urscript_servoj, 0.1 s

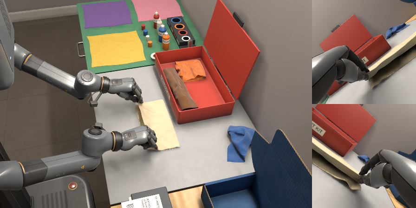R joints -18 18 -25 88 -94 -19 112, 489 -159 36, 55 0 -84, 84 1 55, 0, tips 16 47 123, 25 58 125, 6 45 63, -14 42 57. L joints -11 14 -35 83 -90 -21 105, 497 61 36, 54 -8 -84, -83 12 -54, 0, tips 15 -45 124, 24 -55 125, 6 -45 64, -14 -43 56. Torso joints 791. Base. Camera 300 -844 971, 20 67 -72, 96 -28 1
servoj([-0.3159, 0.3146, -0.4427, 1.5329, -1.6476, -0.3327, 1.9463]) # right
rq_move(255) # right
set_thumb([0.016, 0.047, 0.123]) # right
set_index([0.025, 0.058, 0.125]) # right
set_middle([0.006, 0.045, 0.063]) # right
set_ring([-0.014, 0.042, 0.057]) # right
servoj([-0.1996, 0.2516, -0.6094, 1.4569, -1.5673, -0.3738, 1.8243]) # left
rq_move(255) # left
set_thumb([0.015, -0.045, 0.124]) # left
set_index([0.024, -0.055, 0.125]) # left
set_middle([0.006, -0.045, 0.064]) # left
set_ring([-0.014, -0.043, 0.056]) # left
set_torso([0.791])
set_base([0.000, 0.000, 0.0000])

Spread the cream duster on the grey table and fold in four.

servoj([-0.3150, 0.3188, -0.4471, 1.5295, -1.6542, -0.3373, 1.9579]) # right
rq_move(254) # right
set_thumb([0.018, 0.056, 0.120]) # right
set_index([0.024, 0.050, 0.122]) # right
set_middle([0.006, 0.045, 0.064]) # right
set_ring([-0.013, 0.043, 0.057]) # right
servoj([-0.1961, 0.2562, -0.6136, 1.4506, -1.5768, -0.3777, 1.8417]) # left
set_thumb([0.018, -0.058, 0.120]) # left
set_index([0.023, -0.041, 0.120]) # left
set_ring([-0.013, -0.043, 0.056]) # left
set_base([0.000, 0.000, 0.0004])
